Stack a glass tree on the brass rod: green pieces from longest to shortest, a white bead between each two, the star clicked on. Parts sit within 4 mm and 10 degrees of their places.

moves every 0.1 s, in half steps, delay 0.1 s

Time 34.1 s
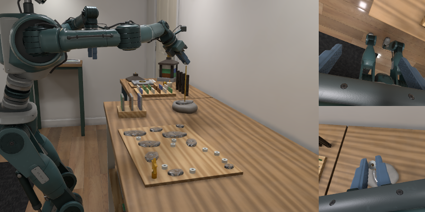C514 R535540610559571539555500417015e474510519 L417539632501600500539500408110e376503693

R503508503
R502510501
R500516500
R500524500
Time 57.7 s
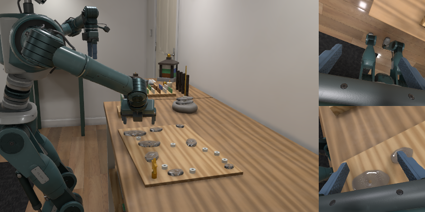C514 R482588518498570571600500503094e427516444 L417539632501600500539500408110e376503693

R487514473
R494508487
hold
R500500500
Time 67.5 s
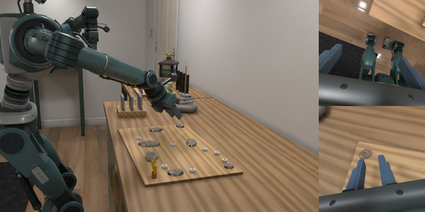C514 R519582521553571547566500425026e437517449 L417539632501600500539500408110e376503693

R489512397
R490516406498496499500
R491518419498496499500
R493520431
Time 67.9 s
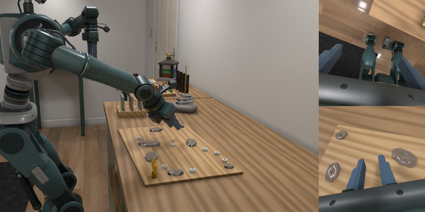C514 R517585499551571548569500427026e426516443 L417539632501600500539500408110e376503693

R493522441500498500500e483506495
R494518457e488506497
R497514471e494504500
R499506487e497500501
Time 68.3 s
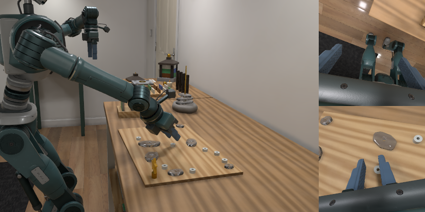C514 R515590487551571549570500428026e423517442 L417539632501600500539500408110e376503693

Re499500502
hold
hold
R502508501
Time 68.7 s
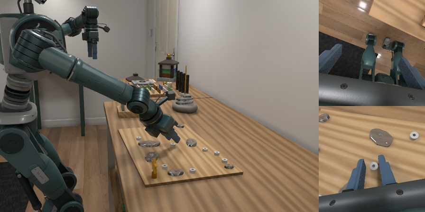C514 R515590485551571549570500428026e422517442 L417539632501600500539500408110e376503693

R503514499
R501518498
R500516500
R500512500
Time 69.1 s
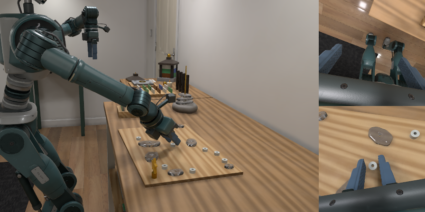C514 R515593485551571549570500428026e424517442 L417539632501600500539500408110e376503693

R500510500
hold
R500502500500500500474
hold
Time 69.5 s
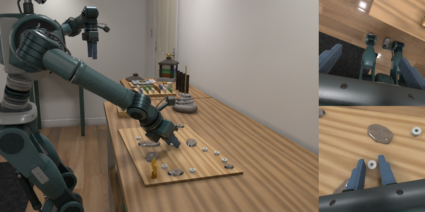C514 R515594485551570549570500428026e425517443 L417539632501600500539500408110e376503693

R500502500
hold
hold
hold
R500492500
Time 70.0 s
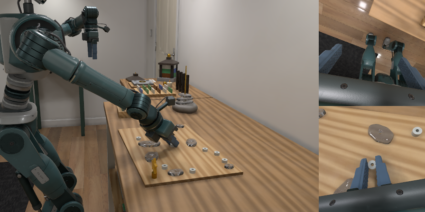C514 R515594485551570550570500428015e425517443 L417539632501600500539500408110e376503693

R502480501
R503458510
R505444526
R508444550500502500500
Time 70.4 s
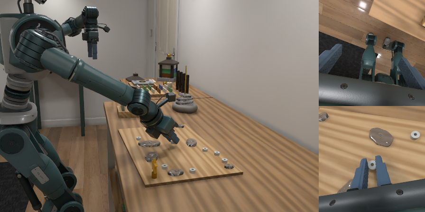C514 R515590486551571549570500428015e423516442 L417539632501600500539500408110e376503693

R513450576500504500500
R515454592500504500500
R516454595502506501500
R515454597
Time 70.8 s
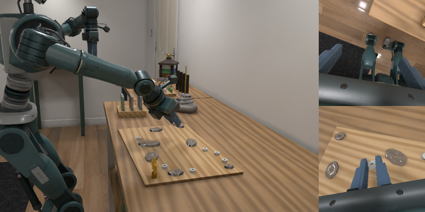C514 R518579500552571548568499427015e425516443 L417539632501600500539500408110e376503693

R515454597500504500500
R515452598500506500500
R515454597
R515454597500506500500e562492540 Le500500500
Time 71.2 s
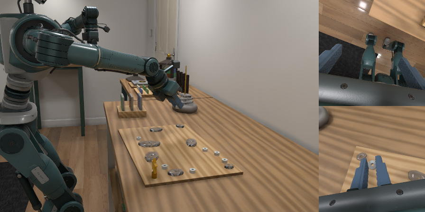C514 R521569520553571546566500425015e435516448 L417539632501600500539500408110e376503693

R515454597e564488545
R515452597501504498500e562484555
R516456595502506501500
R515456597500506500500
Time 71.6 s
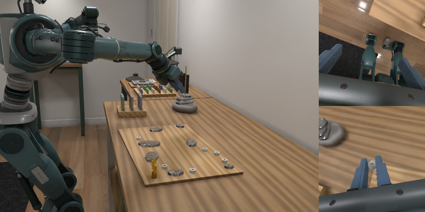C514 R524559541555571544563500422015e448514457 L417539632501600500539500408110e376503693

R515456597500504500500
R515454597500504500500
R516454595500504500500
R515454597501506498500e544472584
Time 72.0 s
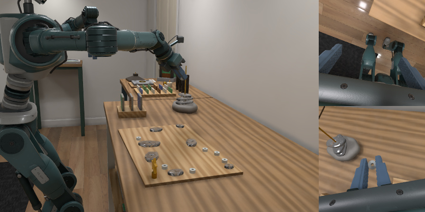C514 R527549562556571542560500420015e461511472 L417539632501600500539500408110e376503693

R515458597
R515464598500504500500
R514470600500504500500
R516482601500504500500
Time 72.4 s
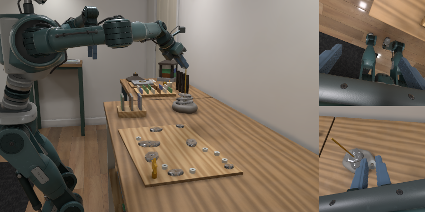C514 R531540583558571540557500418015e470506491 L417539632501600500539500408110e376503693

R515492597
R511502580501502498500
R510508562
R508512540
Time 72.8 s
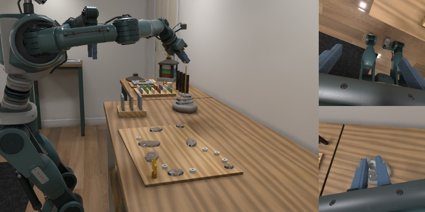C514 R534538603559571539556500417015e473504512 L417539632501600500539500408110e376503693

R505512526
R502506512
hold
R500500500
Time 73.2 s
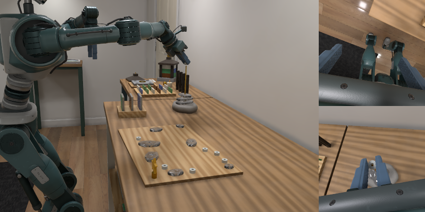C514 R535540609559571539555500417015e473506519 L417539632501600500539500408110e376503693

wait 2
R501504503
R503506503
R501508503
R499510502
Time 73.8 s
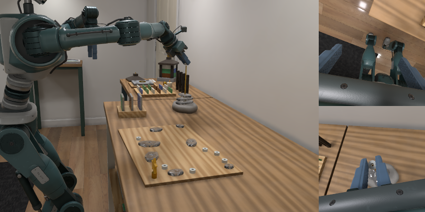C514 R535541610559571539555500417015e473506519 L417539632501600500539500408110e376503693

R500516500
R500524500
R500540500
R500560500e502518501
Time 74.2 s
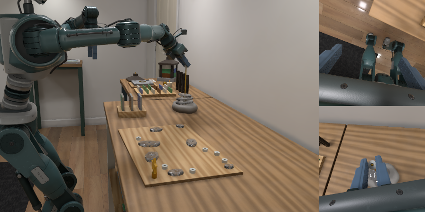C514 R535544610559571539555500417015e473508519 L417539632501600500539500408110e376503693

R501576498e502526501
R500580500
R498584499
R498582499
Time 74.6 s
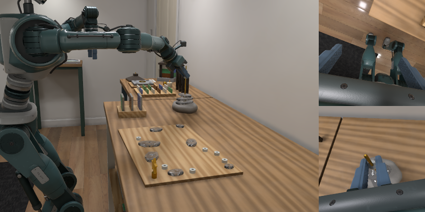C514 R535559610559571539555500417015e474513519 L417539632501600500539500408110e376503693

R500570500
R500556500
R500536500
R500520500
